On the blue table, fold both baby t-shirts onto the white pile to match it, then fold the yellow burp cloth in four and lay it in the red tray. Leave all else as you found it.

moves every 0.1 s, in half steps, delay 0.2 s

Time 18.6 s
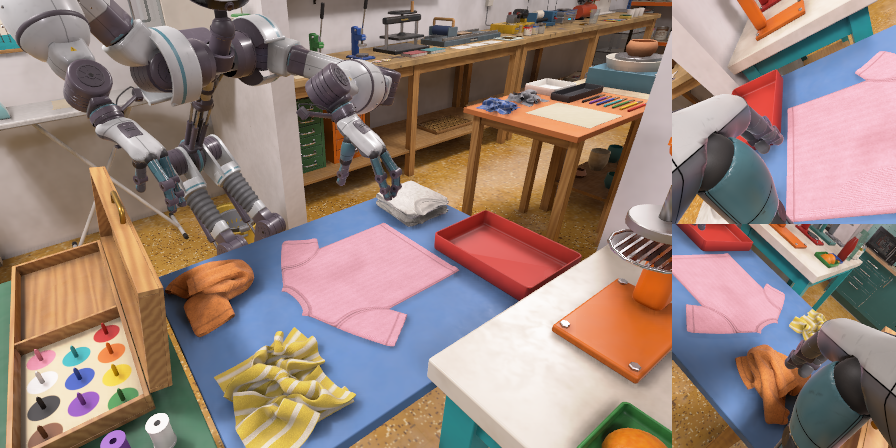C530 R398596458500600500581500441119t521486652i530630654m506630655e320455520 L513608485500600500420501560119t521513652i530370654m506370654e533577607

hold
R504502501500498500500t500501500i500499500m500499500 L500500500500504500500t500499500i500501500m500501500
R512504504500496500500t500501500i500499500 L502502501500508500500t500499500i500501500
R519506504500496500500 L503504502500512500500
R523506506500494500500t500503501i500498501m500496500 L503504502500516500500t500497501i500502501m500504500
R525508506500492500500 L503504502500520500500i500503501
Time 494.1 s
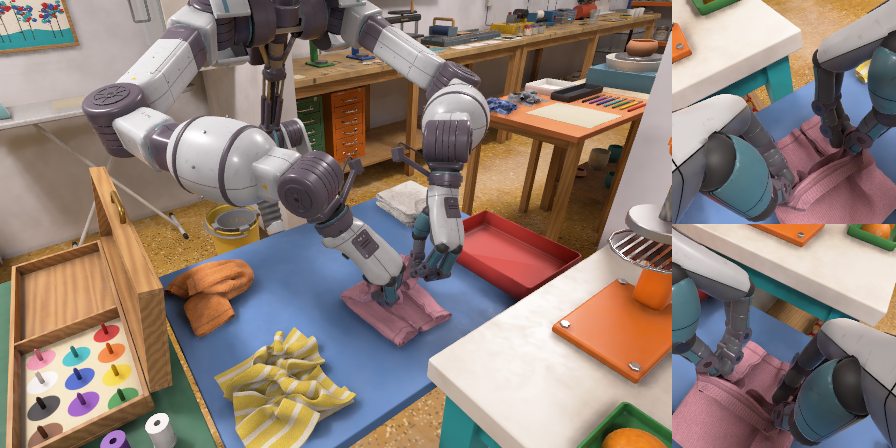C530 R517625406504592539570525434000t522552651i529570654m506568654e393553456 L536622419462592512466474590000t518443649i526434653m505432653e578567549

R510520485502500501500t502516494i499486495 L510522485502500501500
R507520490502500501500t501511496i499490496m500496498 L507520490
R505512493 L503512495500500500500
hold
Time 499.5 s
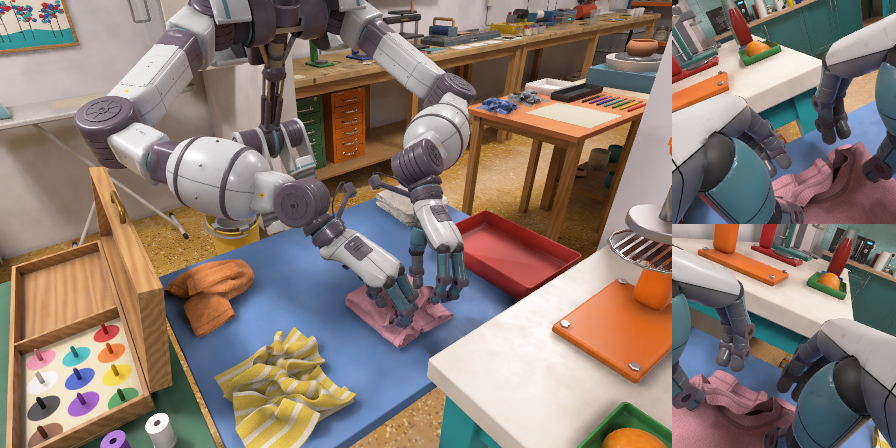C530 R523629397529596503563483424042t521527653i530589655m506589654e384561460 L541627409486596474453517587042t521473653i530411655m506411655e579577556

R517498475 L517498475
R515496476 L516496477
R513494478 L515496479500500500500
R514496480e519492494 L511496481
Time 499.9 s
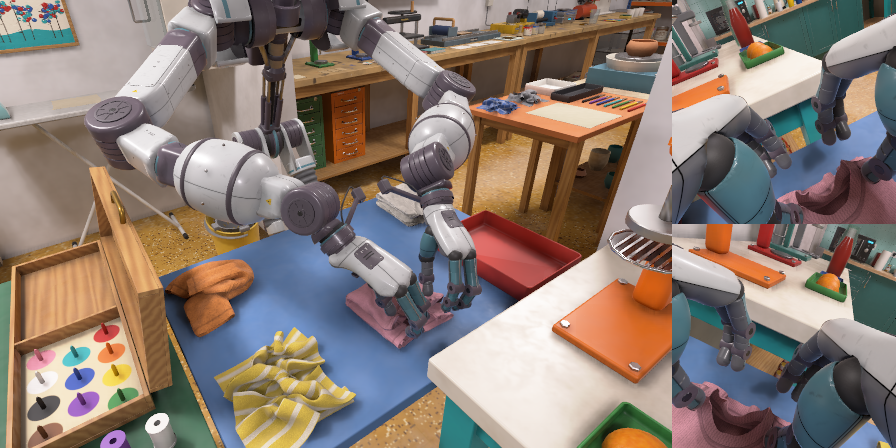C530 R527629392529596503563483424042t521527653i530589655m506589654e390561459 L545627404486596474453517587042t521473653i530411655m506411655e577574552

R508498489 L507498490
hold
L500500500
hold
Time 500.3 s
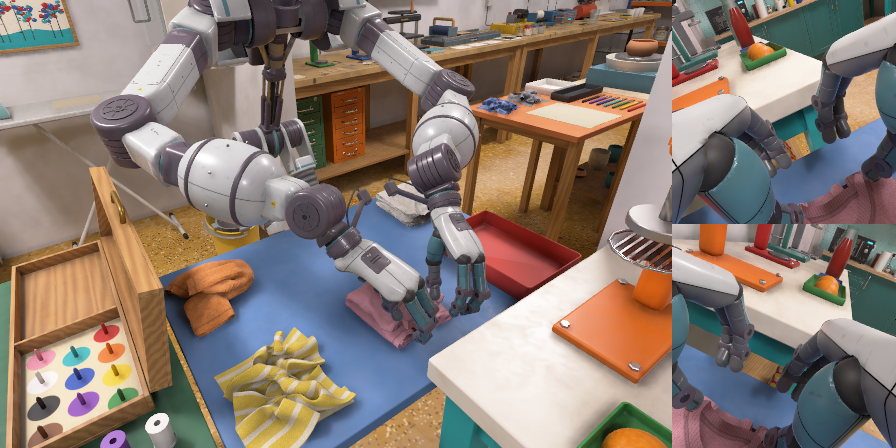C530 R529629388529596503563483424042t521527653i530589655m506589654e394560458 L547626401486596474453517587042t521473653i530411655m506411655e575573549

R500498500 L500498500
R498488496 L504486501
R497474493 L508472499
R496466492 L510466500501502498500
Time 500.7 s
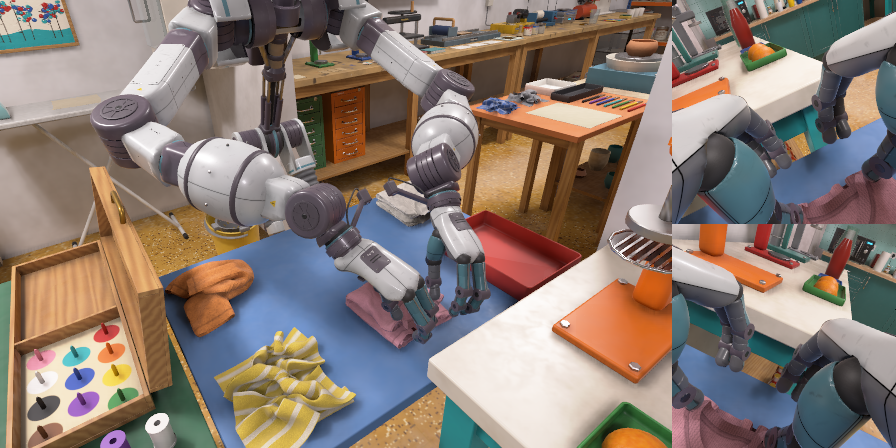C530 R529628388529596503563483424042t521527653i530589655m506589654e394560458 L547626401486596474453517587042t521473653i530411655m506411655e575573549

R493468493497498500500 L509470501501504498500e513476499
R489478492497488500500 L510478502500510497500
R489488492497480500500 L511486505500518497500
R489494492496474502500 L511494508500524497500
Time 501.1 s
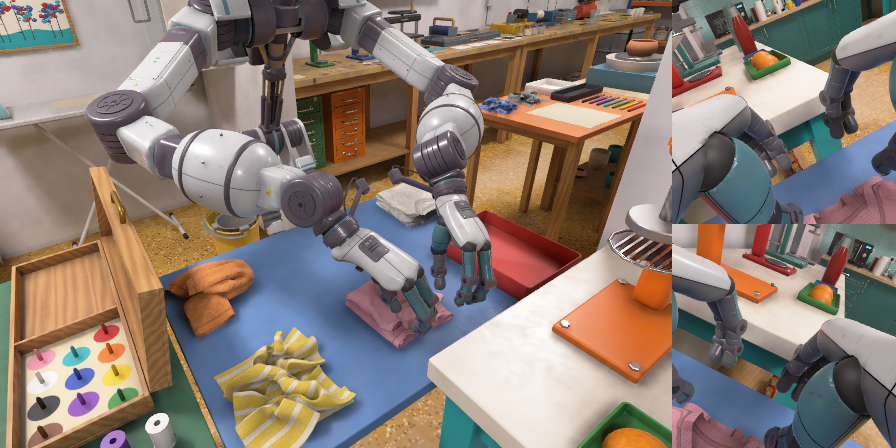C530 R528621387529596502564482425042t521527653i530589655m506589654e393557457 L549619401487596474455517588042t521473653i530411655m506411655e577569549

R490490493496470502500 L511492508498528496500
R487488494496470502500 L510492510499530494500
R485492494494468501500 L512492511501530496500
R483492496494466501500e507504500 L509492511501532496500
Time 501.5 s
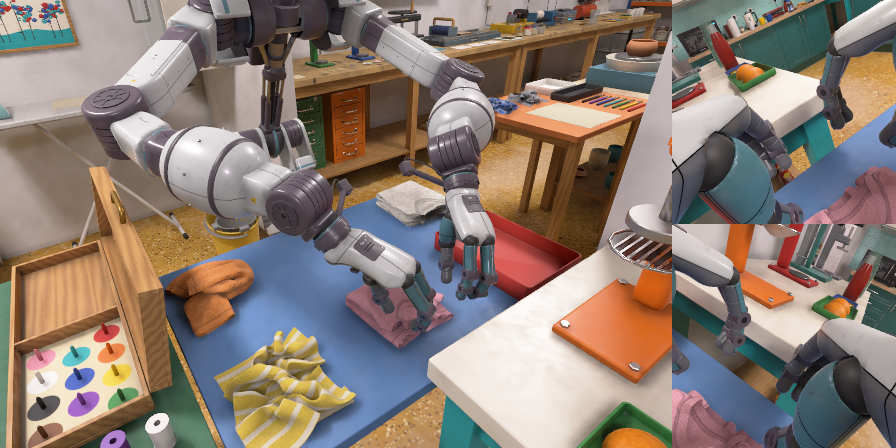C530 R525619385527596505578481440042t521527653i530589655m506589654e392555456 L551618403486596476473520594042t521473653i530411655m506411655e582566552

R482492495494466501500e510504500 L511492512499532494500
R483490496494466501500 L510494514499532494500
R481494499495466504500 L508494516500534497500e515482506
R482492502493464503500 L505494518500534497500e513486506
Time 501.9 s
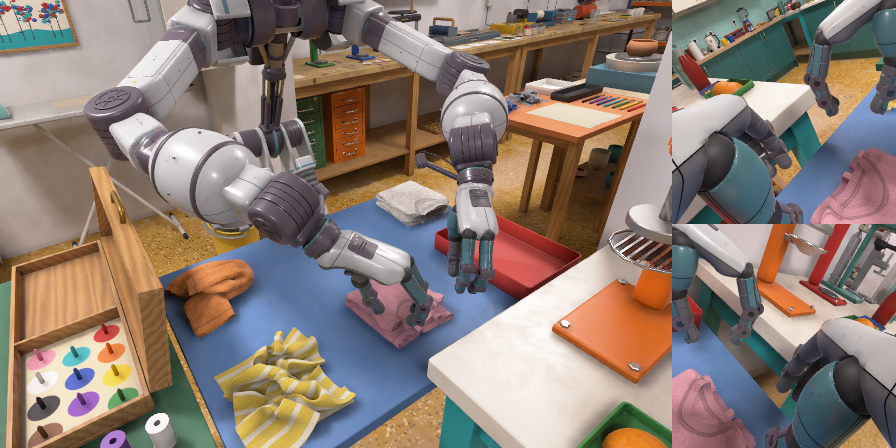C530 R521618384524597507590480461042t521527653i530589655m506589654e393555456 L553616405486597479496520598042t521473653i530411655m506411655e586561553

R482492502494464501500 L505494521499534494500
R479496505496464502500 L504496522499534494500
R477498505495466504500 L503496524501532496500
R478498507495468504500 L501498523501532496500
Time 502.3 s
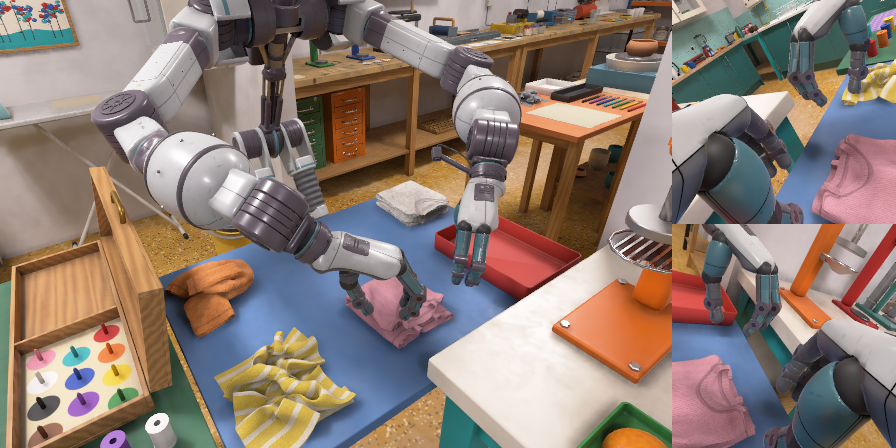C530 R517616385521597508597480487042t521527653i530589655m506589654e397557456 L554615409485597482521521595042t521473653i530411655m506411655e588559555

R479498509495468504500 L498498523501530496500
R478498511495468504500 L495500524501530496500
R476500513495470504500e511488495 L494498525501528496500
R478500514496474502500 L494498525500526497500
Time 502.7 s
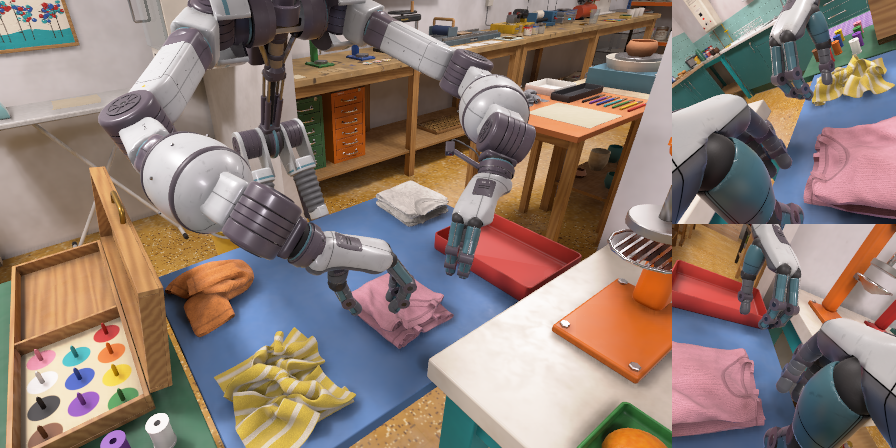C530 R512616387517598509598482512042t521527653i530589655m506589654e400558456 L554614415485598485543520588042t521473653i530411655m506411655e589561556

R479498512496474502500 L495500524500524497500
R481500513498476503500 L494500523501522496500e502496501
R484500513498480503500 L494500523502520497500
R485500511498484503500 L496500519501516498500
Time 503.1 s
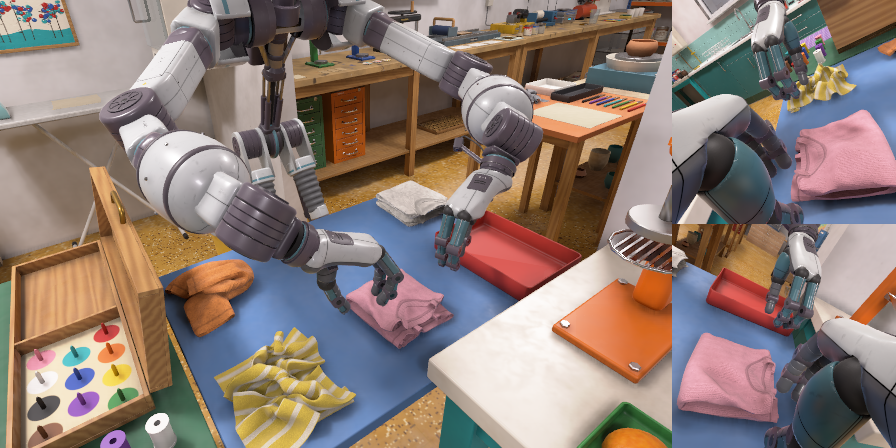C530 R507616389515599508593483532042t521527653i530589655m506589654e402556455 L553614420486598487560519578042t521473653i530411655m506411655e589562557

R488500511498486503500 L494502515501514498500
R493500507499490502500 L496500509
hold
hold
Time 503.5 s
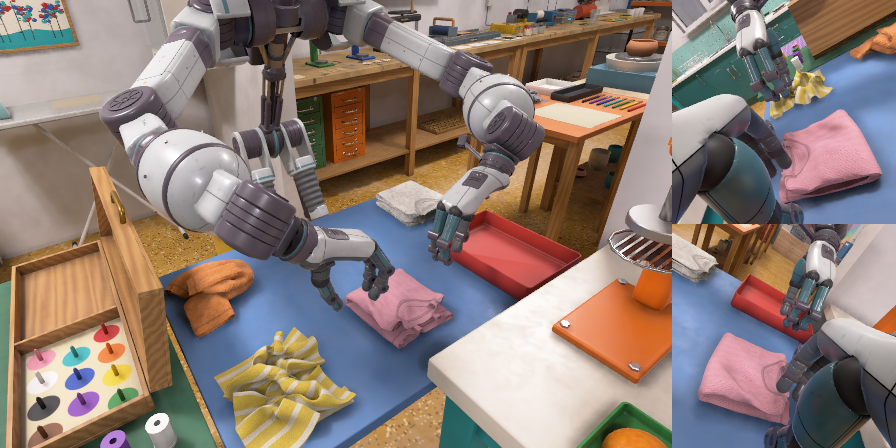C530 R504616392512599508589486543042t521527653i530589655m506589654e402556455 L552614424487598489569517571042t521473653i530411655m506411655e589562558

hold
R506502509501498498500 L488504499499504502500
R511506522501496496500t500501500i500499500m500499500 L475506497496508502500t500499500i500501500m500501500
R515514530502492494500 L465512497495512504500
R514518532503490492500t500502500 L462514498495516504500t500498500
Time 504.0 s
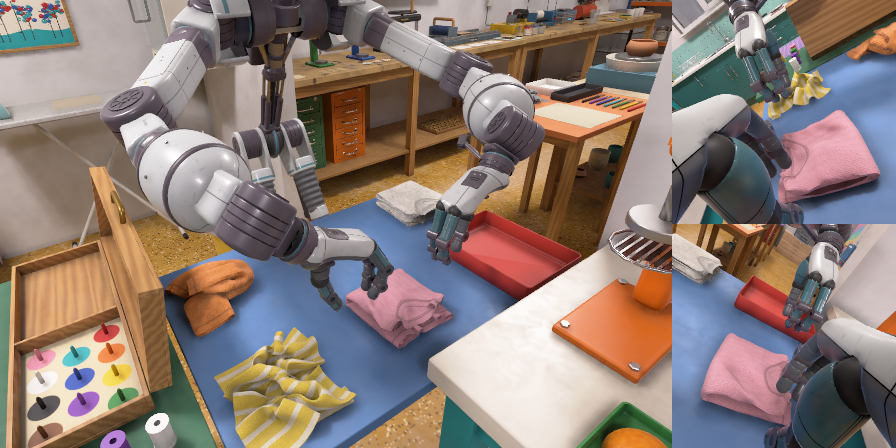C530 R504616392512599508589486544042t521527653i530589655m506589654e403556455 L552614424487598489569517570042t521473653i530411655m506411655e589562557

R517522532504490491500i500499500 L465522497495518504500m500501500
R516528529504490491500 L468528497494518505500i500501500
R514530522504490491500m500499500 L475532497495514507500
R510534514503492492500e515516503 L482534497497510505500e479516488
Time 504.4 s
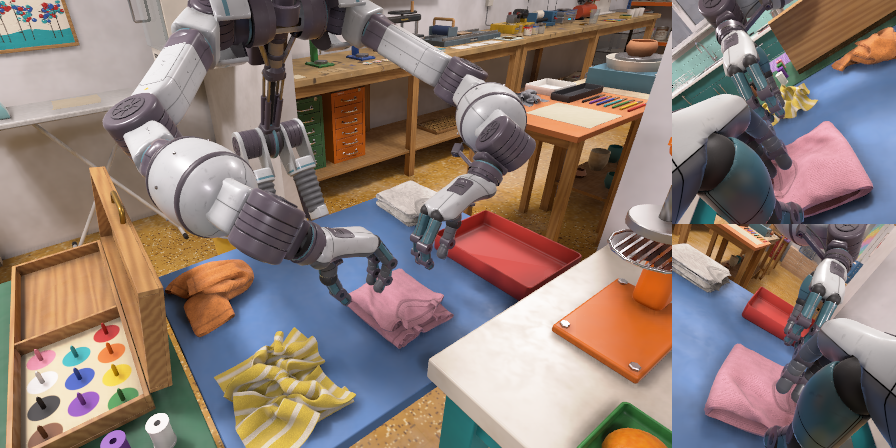C530 R508620400517598511585480549039t522528653i530588655m506588654e402560457 L543617423482598487576522561039t521472653i530412654m506412655e584566555

R507538510502496497500 L487538498499506502500
R507536507 L492536497
R504534505 L496534499
R502528501 L497528500
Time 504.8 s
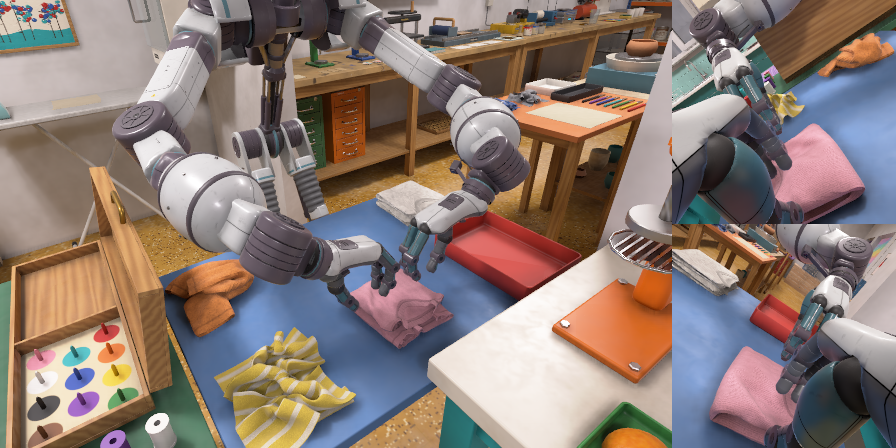C530 R511627403521597514581474553038t522528653i530587655m506587654e405564458 L539625423478596486580526554038t521472653i530413654m506412655e580571552

R500518500 L499516502
L500506500
hold
hold
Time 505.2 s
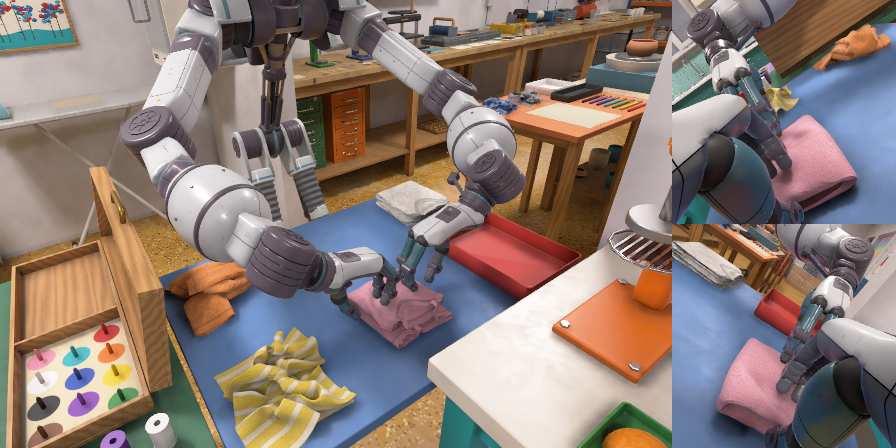C530 R511633404521597515581474553038t522528653i530587655m506587654e407567459 L538631423478597486580526554038t521472653i530413654m506412655e577573552

R500504500 L500504500
R498508499 L500508500
R498512499 L502512501
R500512500500498500500 L502512501498500499500
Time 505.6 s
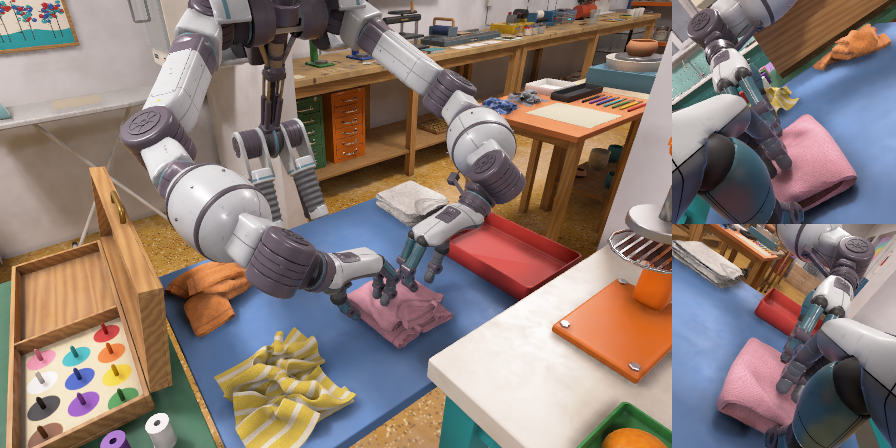C530 R511633404521597514581474553038t522528653i530587655m506587654e407567459 L538631422478597486580526554038t521472653i530413654m506412655e577573552

R500512500 L502512501
R500510500 L502510501
R498506499
hold
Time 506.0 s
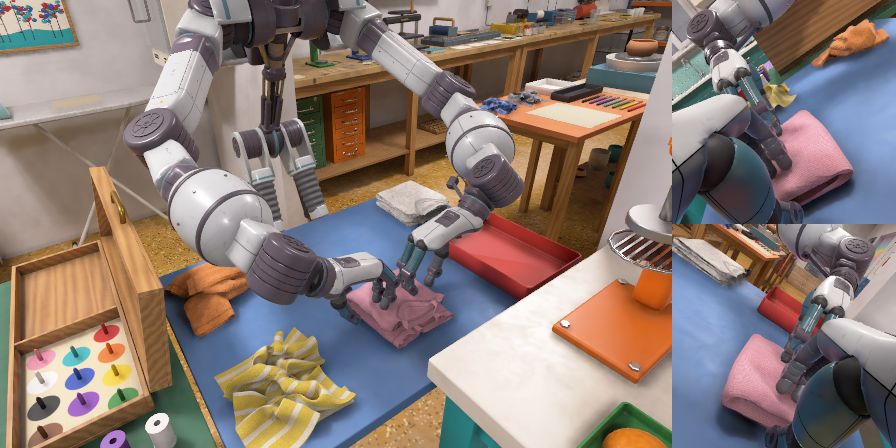C530 R511635404521597515580474554038t522528653i530587655m506587654e408568459 L539633423479597485580526554038t521472653i530413654m506412655e577575552

hold
hold
R500502500 L500502500
R502506501 L498504499
R502508501 L498504499
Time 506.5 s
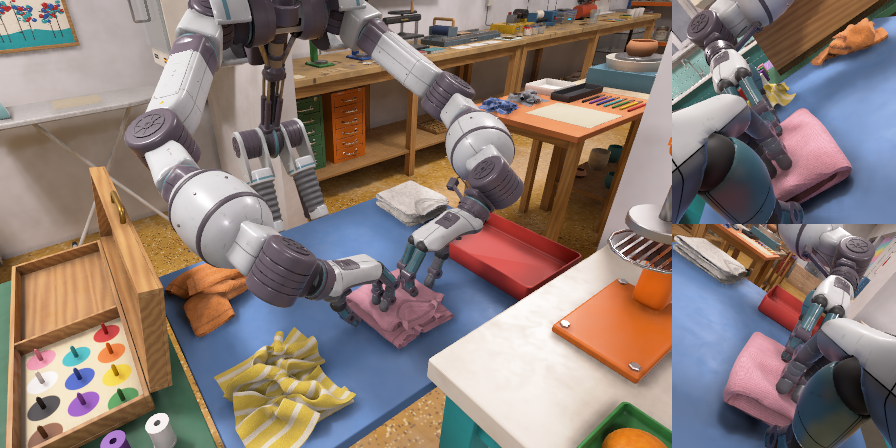C530 R511636404521597515580474554038t522528653i530587655m506587654e408568459 L539634423479597485580526554038t521472653i530413654m506412655e577575552

R502508501 L498504499
R502506501 L500504500
R502506501 L498506499
R502506501 L498506499
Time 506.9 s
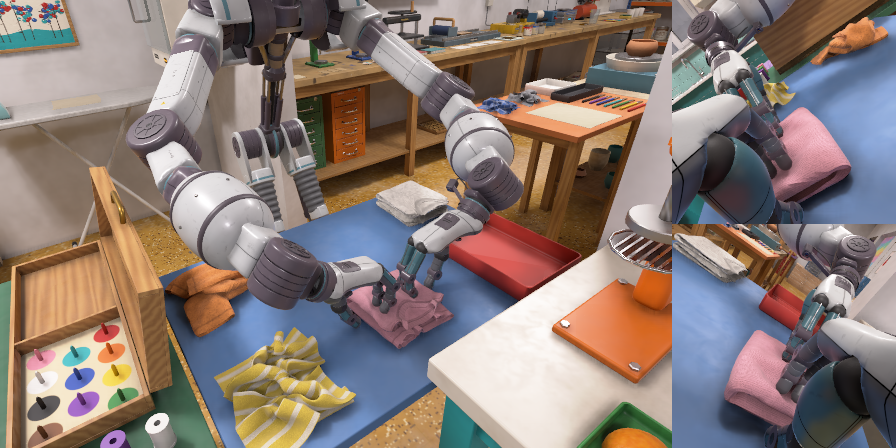C530 R511637404521597515580474554038t522528653i530587655m506587654e409569460 L539635422479597485580526554038t521472653i530413654m506412655e576575552

R502508501
R502510501
L498506499
Lt501500500
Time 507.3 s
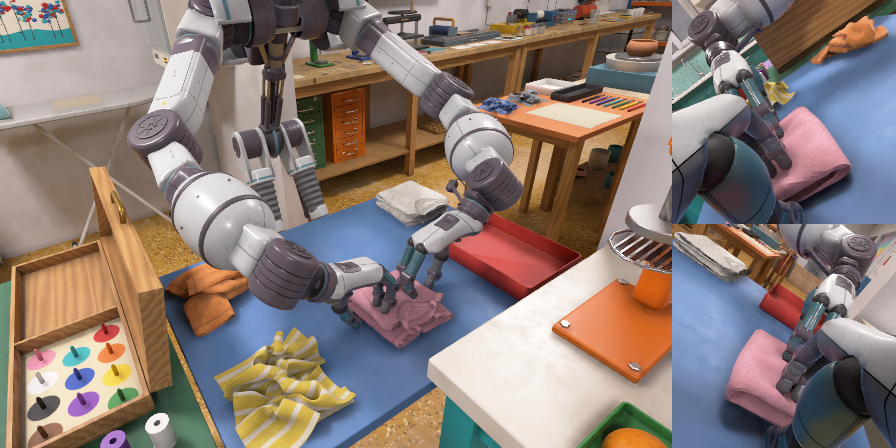C530 R511638404521597514580475554038t521529653i530587655m506587654e409569460 L538635423479597485580526554038t521471653i530413654m506412655e576575552

R503510500501500498500
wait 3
Rt500501500i500499500 Lt501499500
R503508502503500495500t500506499i500496499m500498499 L497506498499500502500t501494499i500503499m500502499
R503508502505500493500t501514497i500491498m500495499 L495506497497500505500t502486497i500509498m500505498
R503506502505500493500t502525493i500484496m500491497 L495506497t503475493i500516496m500509497
R504504501502500494500t502523493i500485496m500492498 L497504498498500506500t503469489i500520494m500511497
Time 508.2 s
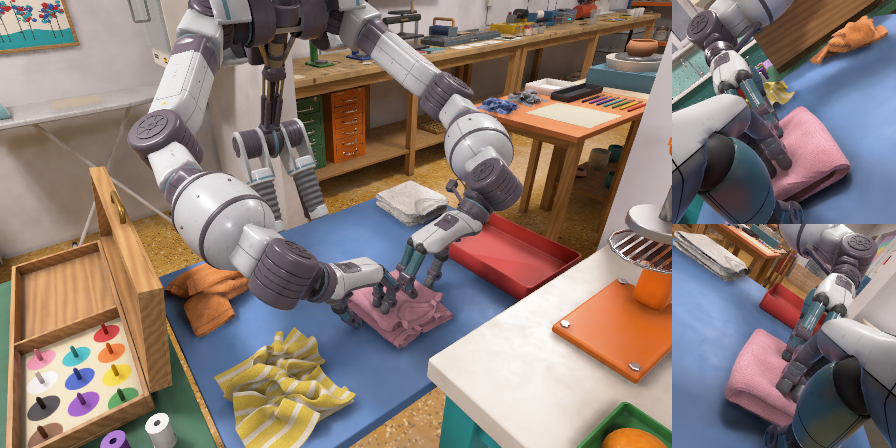C530 R511638404522597515580474554036t522530653i530586654m506587654e410569460 L538635422479597485580526554036t521470653i530413654m506413654e576576552

R504500501502500494500t502524491i500484495m500490497 L497498498497500505500t502476491i500517495m500510498
R503502502503500495500i500488496m500492498 L497502498497500505500t501484494i499513496m500508498
R505506503503500495500t501513496i499488497m500494499 L497504498497500505500t501486495m500505499
R505508503503500495500t501514495i499487496m500495499 L497504498t502484494i499515495m500506499
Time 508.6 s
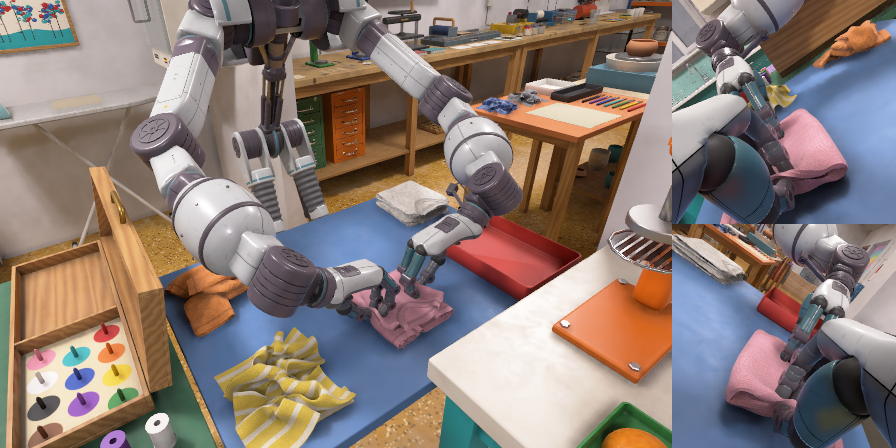C530 R512639405525595517579470553002t523552647i530573651m506577652e410571460 L537636422475595483579530553003t523448647i530426651m506423651e575578552

R503510502503500495500t501512496 L497504498498500503500t501487496i500513496
R503508502503500495500i500487496m501495499 L497504498497500505500i500514496
R505508503502500497500t501509497i500489497m501496500 L497506498497500505500t501489496i500513496m501504499
R505506503502500497500t501516494i500484495m500494499 L497504498497500505500t501486495i500515495m501505499
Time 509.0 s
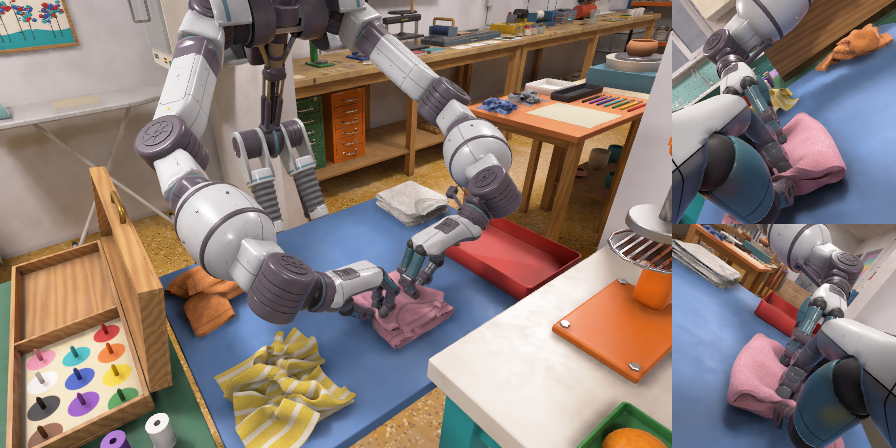C530 R513640405529594519578465552000t523553648i529573652m506574652e412573461 L537636421472594481578533552001t523447648i529426653m506427652e574579552

R505506503503500495500 L495502497497500505500t501487495i500515495
R505508503503500495500t502521491i499481493m500492497 L497504498497500505500t502480492i500519493m500507498
R505506503502500497500t502521491 L498504496t502478490i500520492m500508497
R505506503502500497500t502522490i499480492m501492497 L498506496499500504500t503477490i500521492m500508497
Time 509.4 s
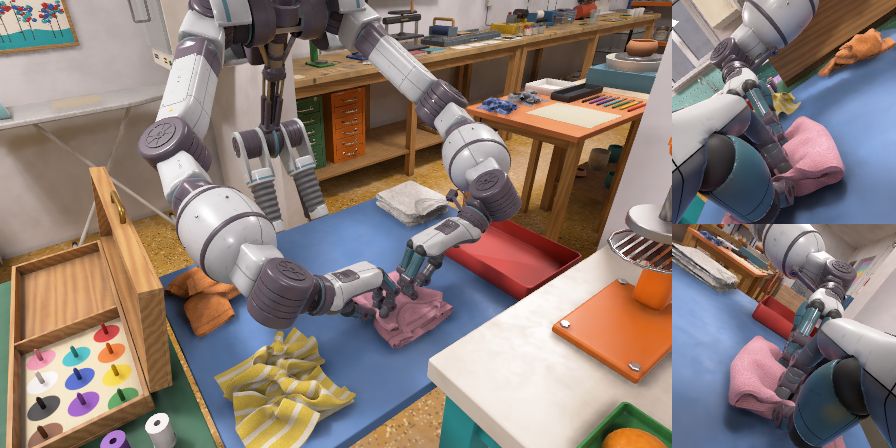C530 R514640406532592521577461551000t523553649i530573653m506572652e413574462 L536636421469593479577538551000t523448649i529426653m506428652e572581553

R506506502503500495500t502523490i500479492 L495504497498500506500i500522492
R504506501503500495500m501492497 L495504497497500505500t502477490m500508497
R504506501502500497500t502524489 L495502497497500505500t502476489i500523491m500509497
R503506502502500497500i498478491m500492497 L497504498t502475489
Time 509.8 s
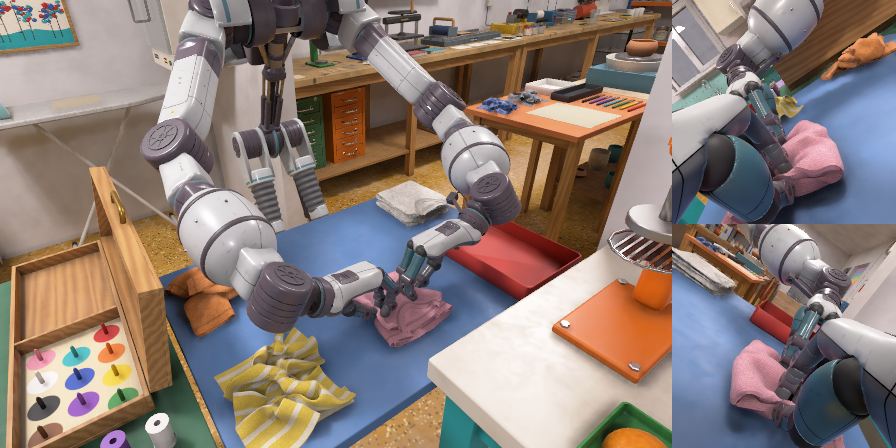C530 R515640407535591523575458550000t524553649i530573654m506570652e414575462 L535636420466591477576541551000t523447650i530426654m506429653e571582552

Rm500492497
Rt502525489 Lt502474488i497523490m501509496
Rt502525489 L497506498
Ri500477491m501492497
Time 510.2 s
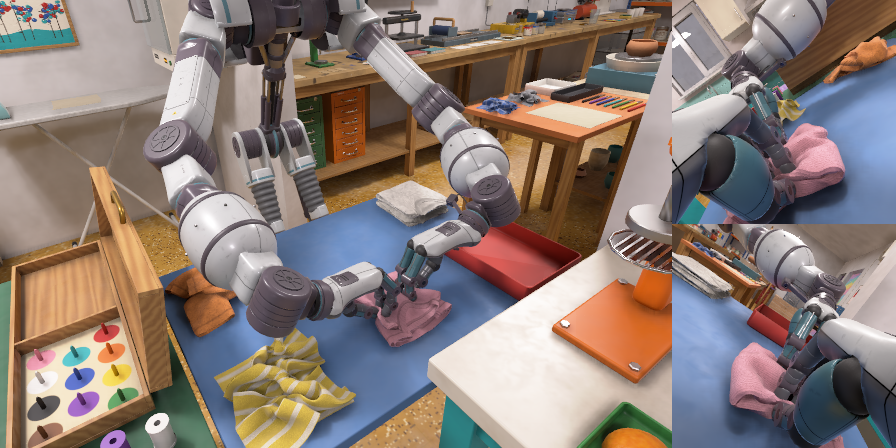C530 R516640407538589524574455550000t523553650i529573654m506569653e415576463 L534636420464590476575544550000t524447650i533428654m505431653e570583553

Rt502525488i500476490m501491496
hold
R502508501t502526488
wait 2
R500500500498498503500 L501500498501500498500
R500492500498498506500i498476490m500490496 L501492498502502497500
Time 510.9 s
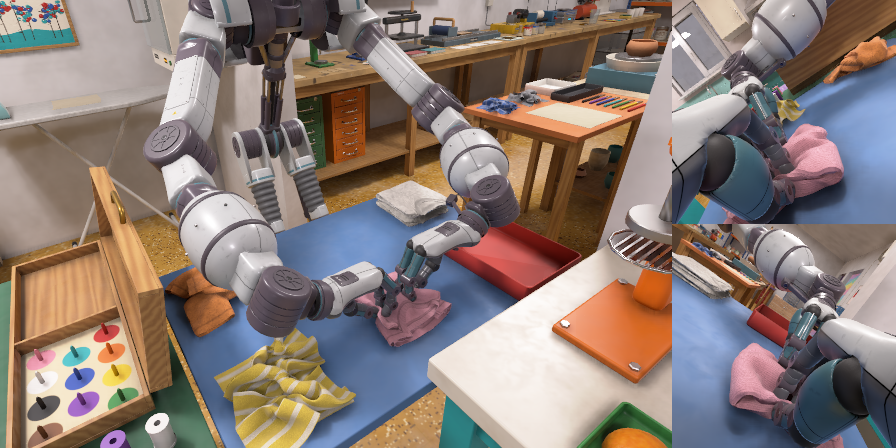C530 R516640407538589524574455550000t524553650i531572655m506569653e415576463 L534636420464590476575544550000t523447650i531427654m505431653e570583553

R500482500497500508500 L501484498503502495500
R498476499494500508500 L500478500503500492500
R497470500494500505500t501527487 L500474503502500494500t503474488
R499466504495500504500i496476490 L502470504501500496500
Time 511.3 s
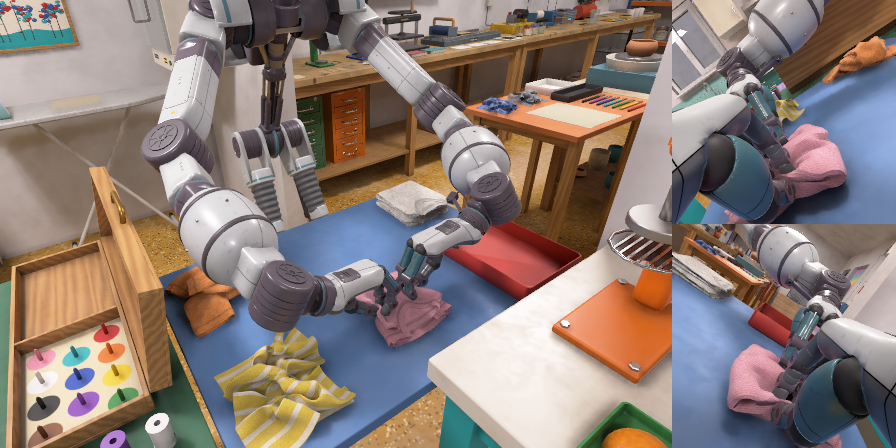C530 R516639407534591523576459551000t525553651i532572655m506567653e413575462 L534635420465591477576541550000t523447650i531427654m505431653e571582552

R498464506496500499500 L505466506498500496500i498524490
R500464507495500497500 L504462508495500497500
R498466510495500497500i503475489 L502464511495500497500m501509496
R498464513495500497500e468486497 L500462514495500497500t504473488e529486521
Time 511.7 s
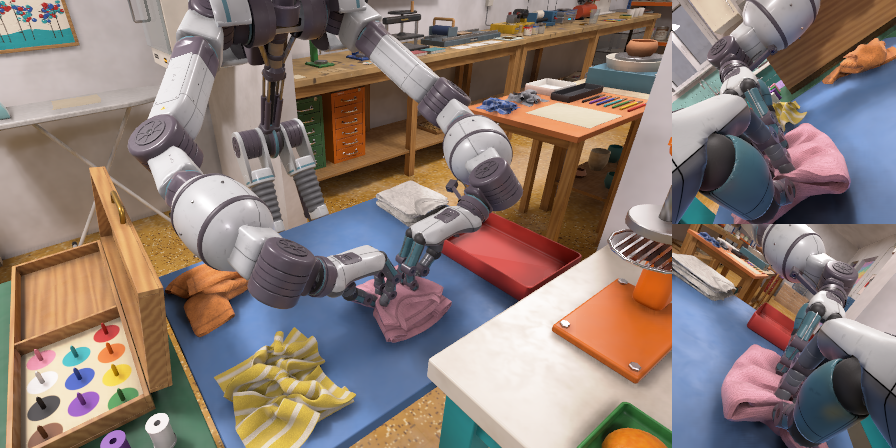C530 R515631407532593519577463552000t523553651i526573655m506566652e408572461 L535628421470593477578538551000t523447650i530427654m505431653e575579554

R500464514496500495500 L498464516495500497500e529486521
R498466516496500495500t501527487i492478490 L502466518494500498500
R498474520497500498500i490481492m501493497 L499472522496500499500t504473487i502525490
R498472520497500498500i492479491 L502472521497500498500
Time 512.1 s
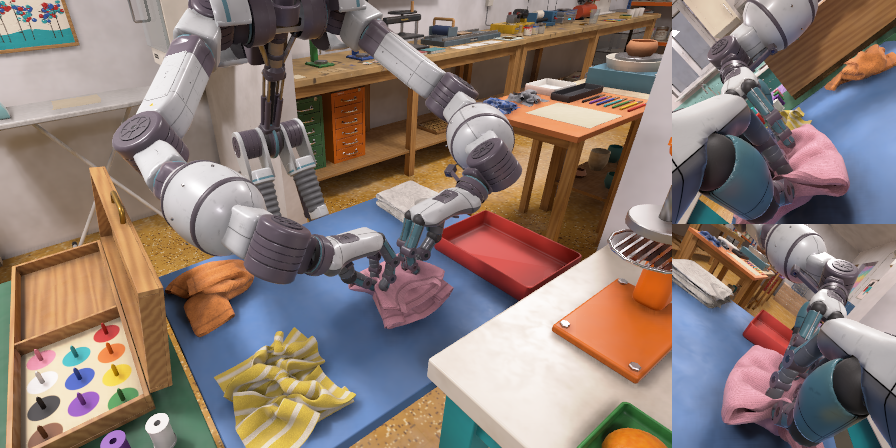C530 R515623409534593515576463554000t524554650i539568654m506566652e400569461 L535620423473593474579537549000t521447651i527427654m505432653e581576558

R500474524498498496500i498476489m501492496 L498474523497502498500
R499478526498498496500i499475489 L499478526497502498500t503472487m501509496
R499480526497500498500 L497480525496500499500
R498484523497500498500t504527487 L500484524
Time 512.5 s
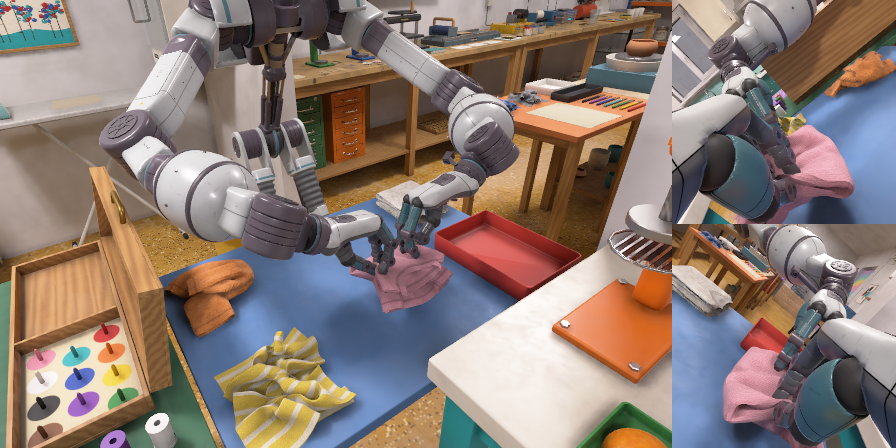C530 R515618414536592513575463555000t522554650i528572655m506566653e394569461 L535614428474592471579537548000t523448651i536430654m506432653e586576564

R499488522 L498488520498500499500t502471486m500509495
R500490517500500497500 L498490516
R499494509 L499494509498502499500
Lm501509496
